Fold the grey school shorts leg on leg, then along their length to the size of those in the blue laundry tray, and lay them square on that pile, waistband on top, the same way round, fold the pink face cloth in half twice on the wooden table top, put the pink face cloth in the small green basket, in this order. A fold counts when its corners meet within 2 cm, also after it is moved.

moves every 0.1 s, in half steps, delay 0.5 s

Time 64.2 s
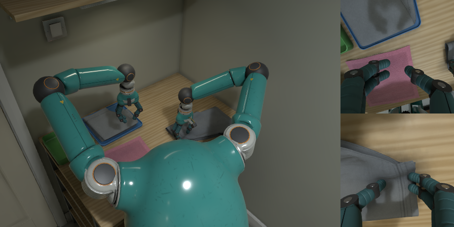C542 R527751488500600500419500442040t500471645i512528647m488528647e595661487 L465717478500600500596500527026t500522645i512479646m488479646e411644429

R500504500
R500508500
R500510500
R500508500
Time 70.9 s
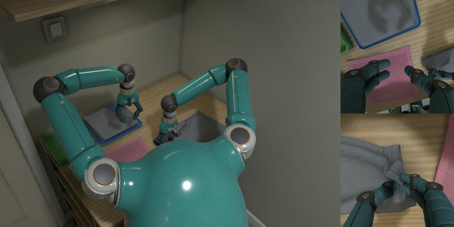C542 R507748471501600500421501439000t500497645i512511646m488512646e572660491 L465717478500600500596500527026t500522645i512479646m488479646e411645429

R505500494501496502500
R507500493500494500500
R509500492500494500500
R510502490500492500500
R510504490500492500500
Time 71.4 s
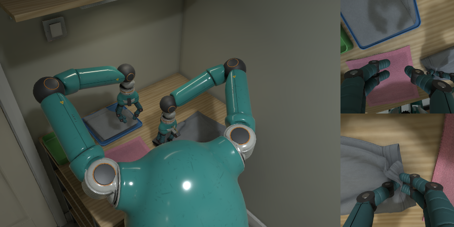C542 R507748470501600500421500439000t500497645i512511646m488512646e572660491 L465717478500600500596500527026t500522645i512479646m488479646e411645429

R510504490500492500500
R509504492500490500500
R507504493500490500500
R505504494498492501500
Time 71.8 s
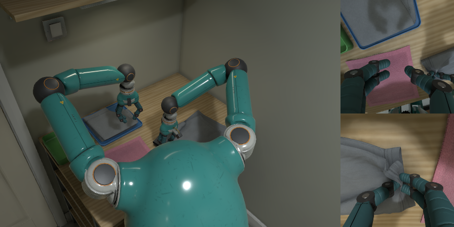C542 R508748469500600501423500436000t500497645i512511646m488512646e573660491 L465717478500600500596500527026t500522645i512479646m488479646e411645429

R505504497498494501500
R503502498500496500500
R502502499
hold
